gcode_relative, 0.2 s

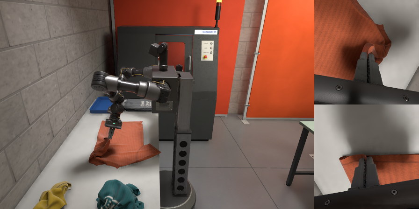R 529 -250 31, 41 0 -91, -91 -5 -41, 2. L 423 250 148, 25 33 -91, 91 25 34, 2. Base. Camera 109 1522 934, -1 -92 -39, -100 1 1

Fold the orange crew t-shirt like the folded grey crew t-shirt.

T1 G91 G1 X0.0 Y0.0 Z0.0 A0.0 B0.0 C0.0 S4.0
T2 G91 G1 X-12.2 Y-0.3 Z-14.5 A-1.9 B-2.1 C1.7 S0.4
